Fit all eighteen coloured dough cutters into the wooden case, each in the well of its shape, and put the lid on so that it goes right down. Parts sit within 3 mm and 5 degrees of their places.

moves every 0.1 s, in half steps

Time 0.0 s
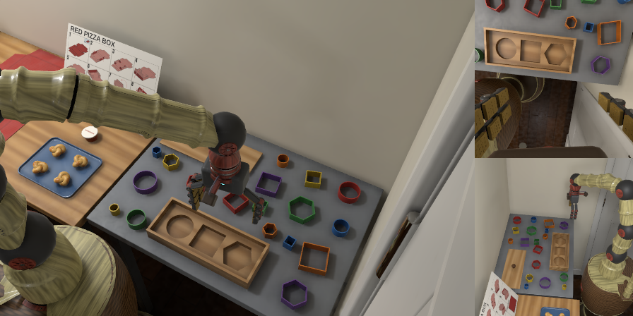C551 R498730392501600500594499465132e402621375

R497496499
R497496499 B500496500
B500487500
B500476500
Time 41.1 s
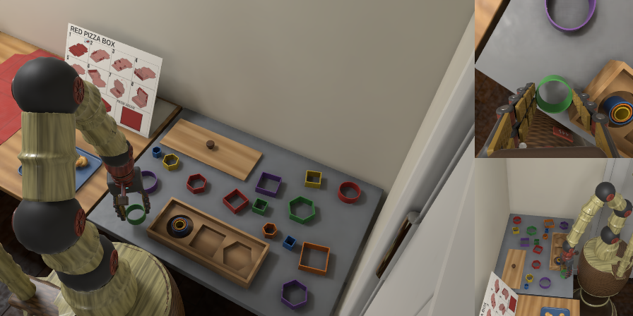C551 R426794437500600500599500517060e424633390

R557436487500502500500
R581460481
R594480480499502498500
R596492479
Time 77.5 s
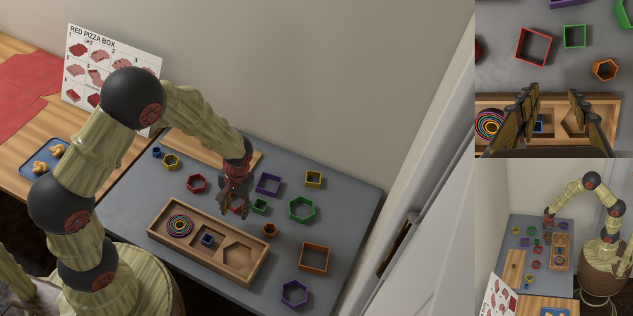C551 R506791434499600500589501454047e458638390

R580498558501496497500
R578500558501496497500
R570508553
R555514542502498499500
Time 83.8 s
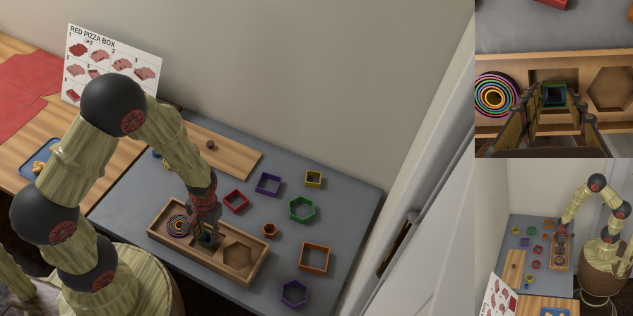C551 R482802417501600500587499451039e451638386

R499502498
hold
R499498498
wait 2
R501498497500500500510
R501498497500500500508
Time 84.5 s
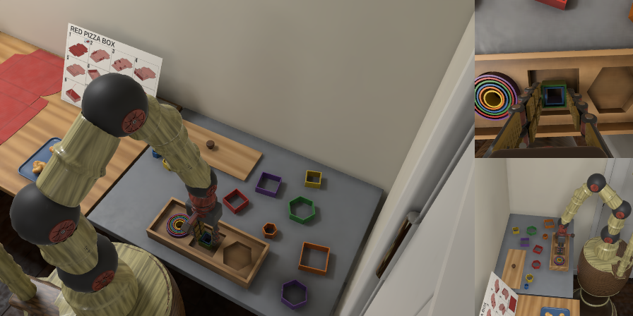C551 R483803417501600500587499451039e451638386

R499496498
hold
hold
hold
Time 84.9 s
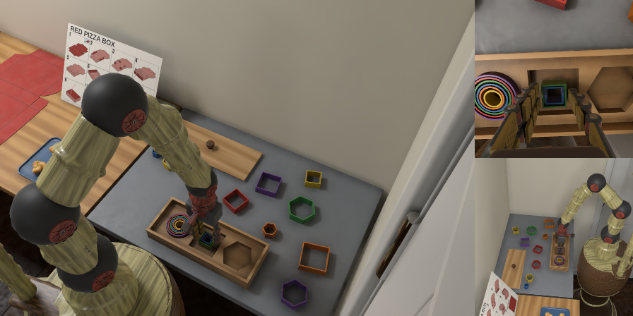C551 R482803417501600500587499451047e451638386

R500490500
R502468499
R512448505
R540444526502496499500
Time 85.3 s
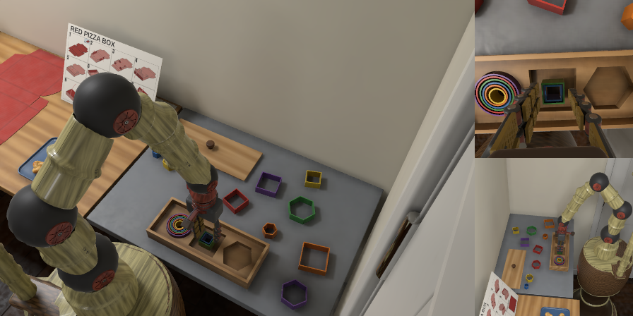C551 R484797417501600501587499451047e448635383

R569456546500492500515
R589476558498490501500
R594492562499490503500
R593498561500490500500
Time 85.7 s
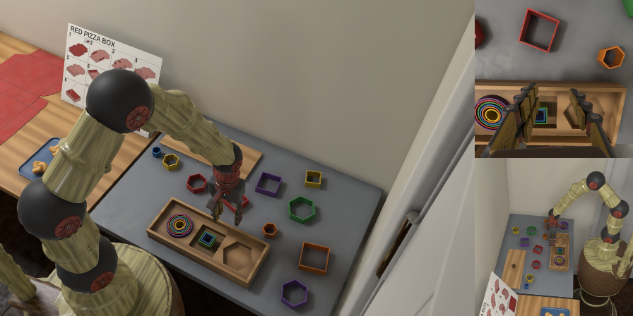C551 R501791429500600500590500457053e455637388

R592496559502490499500
R589496558502490499500
R590496560501490497500
R590498560501490497500
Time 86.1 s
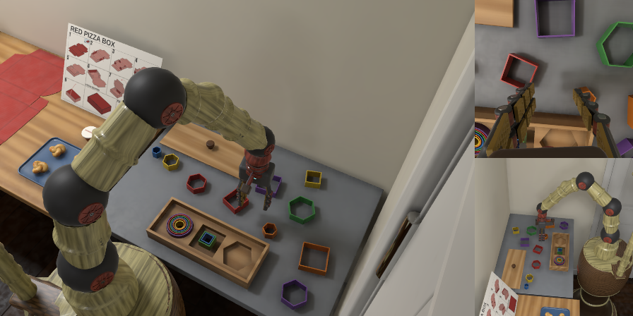C551 R521791442500600500593500464062e467644396

R590498560502490499500
R590498560502490499500
R590496560501490497500
R590496560501490497500
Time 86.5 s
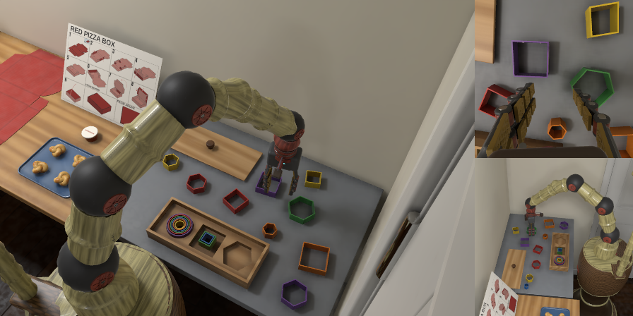C551 R541791455499600500596501472062e479653405

R588496561501490497500
R588498561501490497500
R587500559502490499500
R583504555502492499500
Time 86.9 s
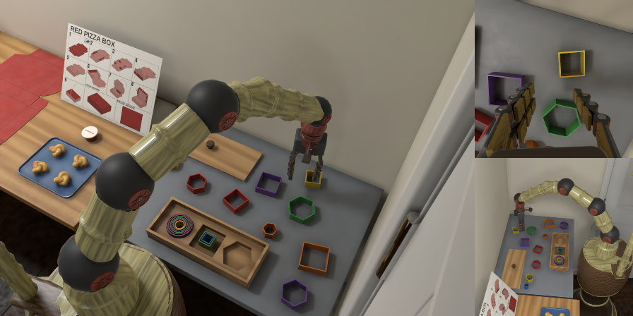C551 R560791468499600499598501479062e491666413

R569512546501494497500
R541522530
R516524512
R503512501
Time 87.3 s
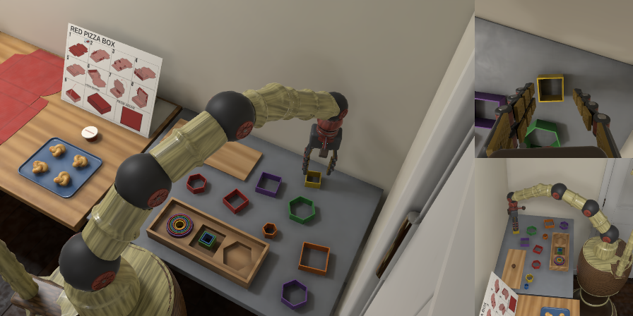C551 R571796476499600499598501482062e498678418

hold
hold
hold
hold
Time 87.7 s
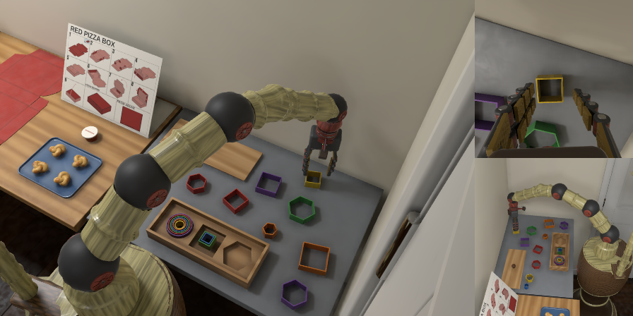C551 R571797475500600500598500482062e498678418

hold
R496494500
hold
hold
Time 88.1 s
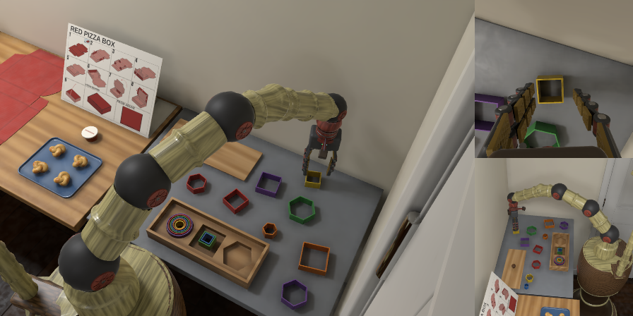C551 R571796476500600500598500482062e498678418

hold
R489514497
R485530497
R486536496500502500500
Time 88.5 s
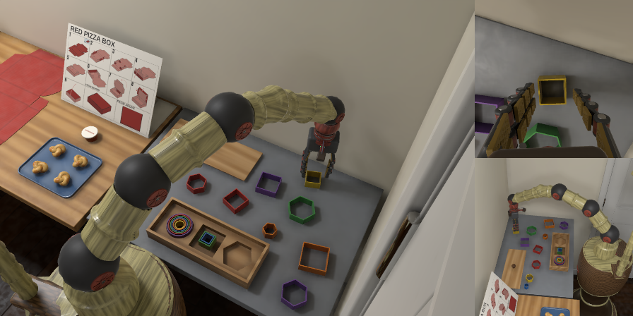C551 R570800475500600500598500482062e498679418

R495526498502502499482
R497514499
R496502497
hold
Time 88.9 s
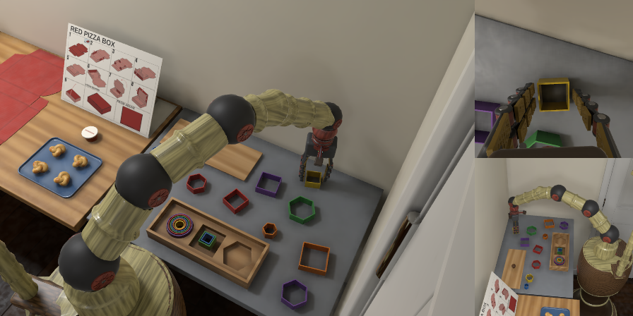C551 R569805475500600500598500481060e498681418

hold
hold
hold
hold
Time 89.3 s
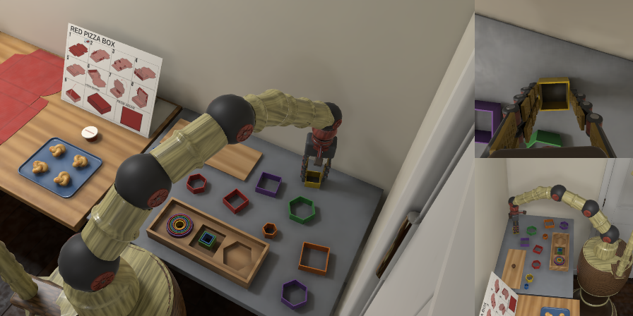C551 R569805475500600500598500481049e498681418

R499496498
hold
hold
hold
R497470499
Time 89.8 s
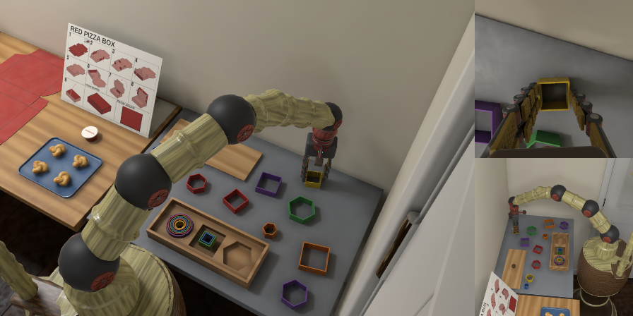C551 R569804475500600500598500481049e498681418

R494442497
R479418487500502500500
R454420471498504501500
R432440455500506500500
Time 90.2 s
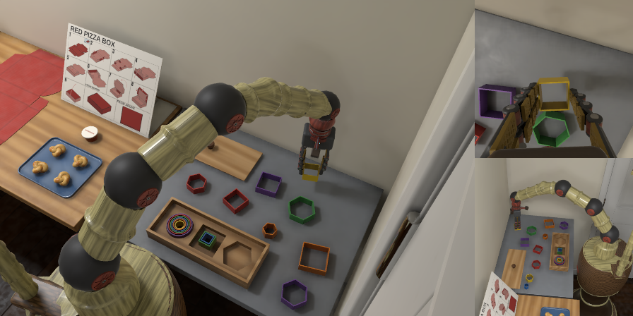C551 R564789472501600501598499479049e493669414

R414466443498510501500
R405488436499510503500
R406494438499510503500
R406498438499510503500
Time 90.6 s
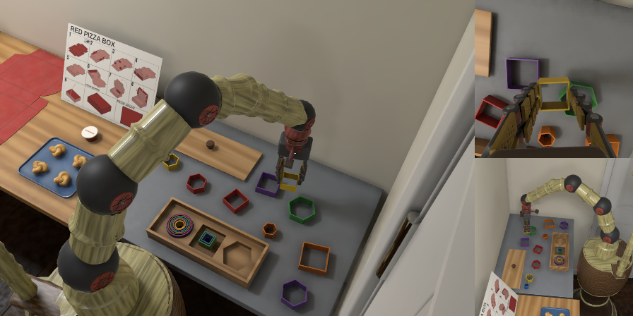C551 R542787457501600501596500471049e478651404

R405498436498510501500
R405496436498510501500
R405496436498510501500
R405496436499510503500
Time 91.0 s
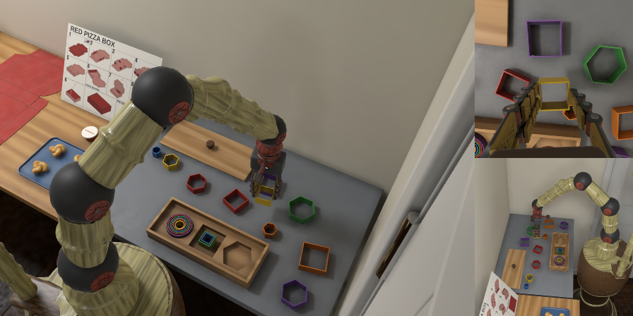C551 R524787445501600501593499464049e469644397

R405498436499510503500
R406496438499510503500
R406496438500512500500
R406496438500512500500
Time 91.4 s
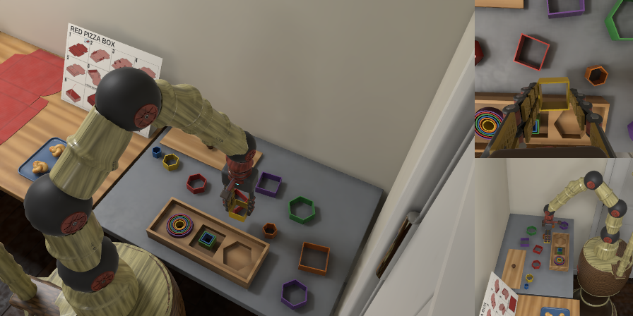C551 R504787432502600501590499457049e456637388

R406496438498510501500
R409500438499508503500
R415506442499508503500
R436514455
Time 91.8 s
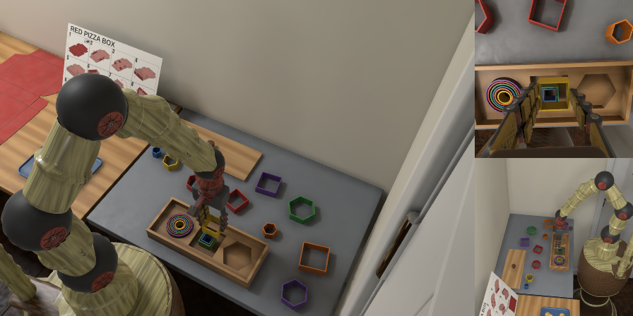C551 R486788419501600501587499451049e444632379

R459522472
R482522487
R495514496
R501506497
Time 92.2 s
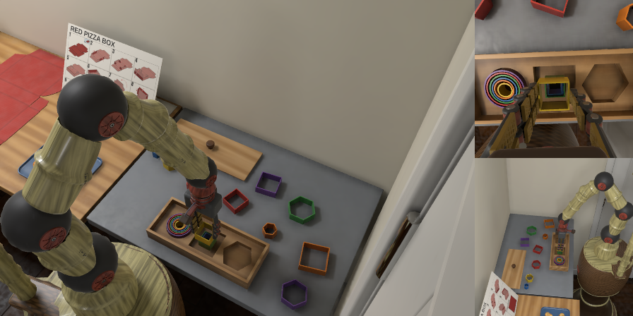C551 R482792417500600501587500451049e444633379

hold
R498498496
R499498498
hold
